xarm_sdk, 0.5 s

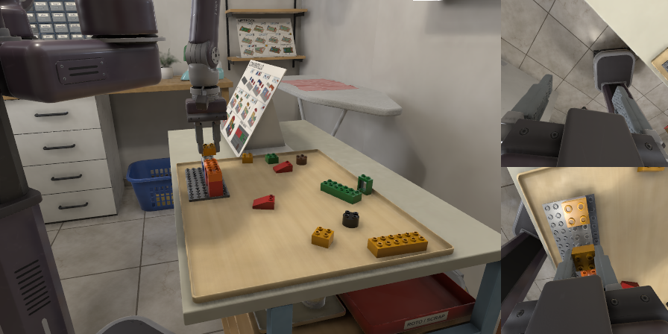R 299 -156 94, 0 0 -100, 70 -71 0, 31. L 411 263 312, -1 0 -100, -27 -96 0, 94. Base. Camera -341 -677 362, 79 49 -37, 52 -85 -2
right.set_servo_cartesian([298.9, -156.4, 94.4, -180.0, 0.0, 44.6])
right.set_gripper_position(279)
left.set_servo_cartesian([411.2, 262.7, 311.6, 179.9, 0.4, -15.7])
left.set_gripper_position(850)
base.move(0.0, 0.0, 0.0)

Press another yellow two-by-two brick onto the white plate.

right.set_servo_cartesian([297.4, -157.1, 79.5, -179.9, 0.0, 44.5])
right.set_gripper_position(170)
left.set_servo_cartesian([410.9, 262.5, 311.7, 179.9, 0.4, -15.7])
base.move(0.0, 0.1, 0.0)
